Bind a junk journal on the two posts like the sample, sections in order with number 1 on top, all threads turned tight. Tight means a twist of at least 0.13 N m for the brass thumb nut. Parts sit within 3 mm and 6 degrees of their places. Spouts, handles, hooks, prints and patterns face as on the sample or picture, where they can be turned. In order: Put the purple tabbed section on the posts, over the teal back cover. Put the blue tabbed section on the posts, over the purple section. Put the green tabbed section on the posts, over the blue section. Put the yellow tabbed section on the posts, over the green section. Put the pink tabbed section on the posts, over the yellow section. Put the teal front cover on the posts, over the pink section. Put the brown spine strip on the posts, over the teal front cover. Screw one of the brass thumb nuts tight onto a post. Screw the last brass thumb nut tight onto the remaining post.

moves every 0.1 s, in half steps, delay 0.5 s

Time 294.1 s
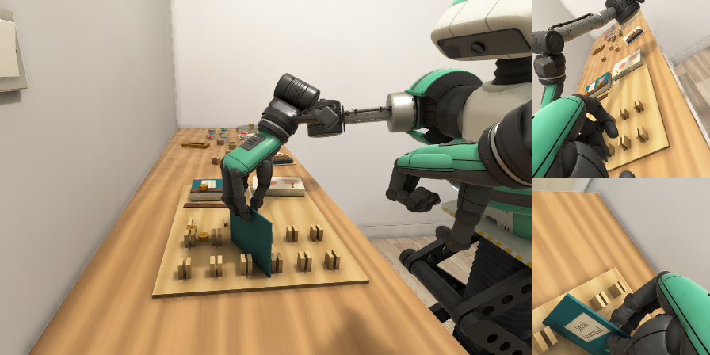C519 R495558373499600499418499443000t515539624i523552625m506552625r490540561l479540555e540531467 L550543336491596525532526409023t517480606i517427607m506457574r490460566l479461559e637517278

R500444503498506496500
R498434509497512490500r500501499
R496432515494516485500
R495428519492522481500e498462496
R496428525490526480500r499501499
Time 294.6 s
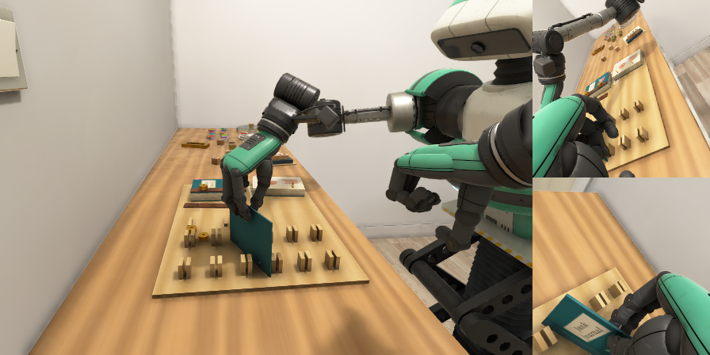C519 R495557373499600499418499443000t515539624i523552625m506552625r490541558l479541552e540531467 L550544336491596525532526409023t517480606i517427607m506457574r490460566l479461559e637517278

R498432529490528477500
R500448540490528477500
R503466552490528477500
R508486569490528477500
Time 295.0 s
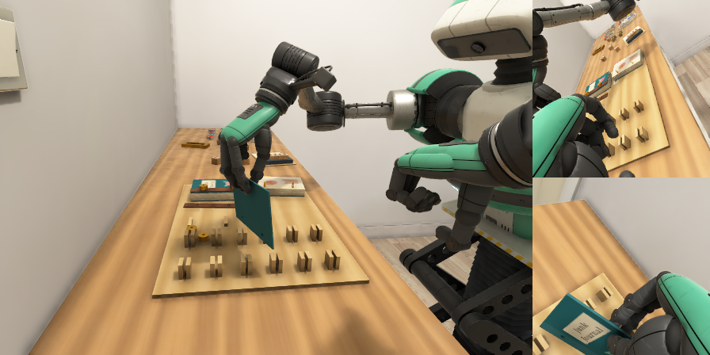C519 R494544374505600496413503450000t515539624i523552625m506552625r490542556l478542551e540525465 L550543336491596525532526409023t517480606i517427607m506457574r490460566l479461559e637517278

R513504582490528477500
R515514589490528477500
R517518591488528476500e520526576
R517518591488526476500
